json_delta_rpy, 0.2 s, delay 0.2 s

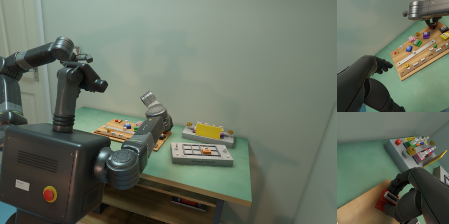R 738 -156 35, 0 0 -100, 46 -89 0, 24, tips 15 28 124, 24 67 125, 6 67 125, -10 40 64, -21 39 58. L 387 126 302, 0 0 -100, -100 0 0, 96, tips 15 12 123, 21 -106 124, 4 -106 125, -13 -107 122, -28 -104 102. Base. Camera -458 -499 598, 91 25 -34, 29 -95 9

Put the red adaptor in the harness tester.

{"right": {"position": {"x": -10.0, "y": -16.1, "z": 19.7}, "rotation": {"roll": -0.1, "pitch": 0.1, "yaw": 8.2}, "grip": 0.09, "thumb": {"thumb_x": -0.8, "thumb_y": -4.0, "thumb_z": 3.6}, "index": {"index_x": -0.5, "index_y": 0.7, "index_z": 1.0}, "middle": {"middle_x": 0.0, "middle_y": 0.1, "middle_z": 0.4}, "ring": {"ring_x": 0.0, "ring_y": 0.0, "ring_z": -1.4}}}
